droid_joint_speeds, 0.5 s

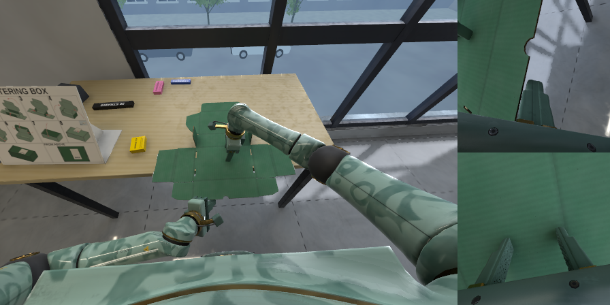R joints 58 7 -63 61 83 -94 -17, 530 -24 796, 0 20 -98, 100 0 0, 60. L joints 21 36 -80 118 -2 -67 13, 327 46 767, 63 -37 -68, -74 -1 -67, 0. Torso joints 341. Base. Camera 135 -5 1366, 57 -3 -82, -6 -100 0

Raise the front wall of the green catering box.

[0.00, 0.00, 0.00, 0.00, 0.00, 0.00, 0.00, 0.45, 0.39, 0.06, 0.20, 0.28, 0.99, -0.30, -0.21, 1.00, 0.000, 0.000, 0.000, 0.000]
